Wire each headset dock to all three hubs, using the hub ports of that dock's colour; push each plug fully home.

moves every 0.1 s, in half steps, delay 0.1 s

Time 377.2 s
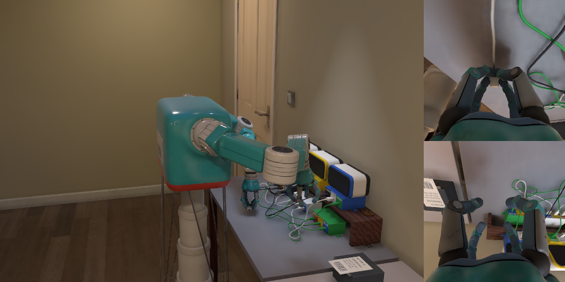C515 R581647590515599506541488590055t500466623i534500623m500534623r466500623e547589520 L540692675498599489584508554012t500506621i507500621m500481622r481500622e534619750

hold
L502470510502490501500
L506444521503478500500
L516442544503460500500
L524454566504446501500
L525464574504438501500
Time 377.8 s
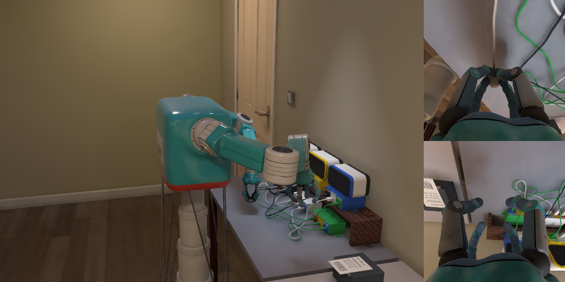C515 R581647590515599506541488590055t500466623i534500623m500534623r466500623e547589520 L543682682500600491569507572012t500506621i507500621m500481622r481500622e532614759

L523472570504436501500
L522476565504436498500
L522476562504436498500
L522476559504436498500
L520476558503436497500
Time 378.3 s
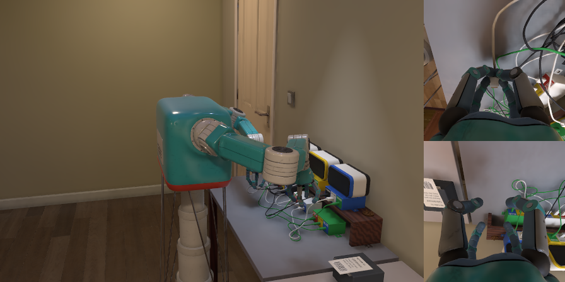C515 R581647590515599506541488590055t500466623i534500623m500534623r466500623e547589520 L549675701504600495516504599011t500505620i507500621m500481622r481500622e524610772

L520478558501436496500
L520478558501436496500
L523478557501436496500
L529480557499436494500
L537482556498436493500
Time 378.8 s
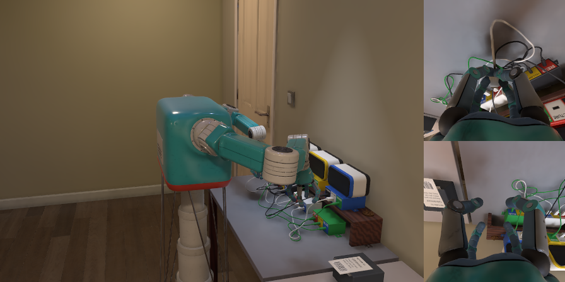C515 R581647590515599506541488590055t500466623i534500623m500534623r466500623e547589520 L556670717509600500457504590011t500505620i507500621m500481622r481500622e516607780

L547482553498436493500e489486514
L560486546498436493500
L575492541498440493500
L583498531498450493500
L585500525499464494500
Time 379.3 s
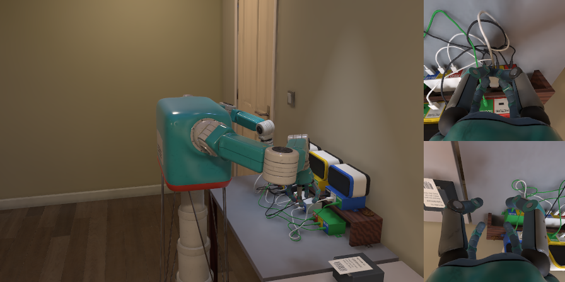C515 R581647590515599506541488590055t500466623i534500623m500534623r466500623e547589520 L572667730513599505415509551011t500505620i507500621m500481622r481500622e517606779

L573500518500482497500
L554500513500496497500
L528498507
hold
hold
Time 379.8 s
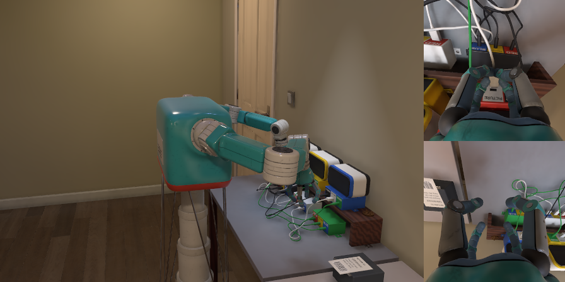C515 R581647590515599506541488590055t500466623i534500623m500534623r466500623e547589520 L587668734515599506409511541011t500505620i507500621m500481622r481500622e522607775

hold
L506496502497500507500
L513494506494500513500
L515496504497500510500
L510500503
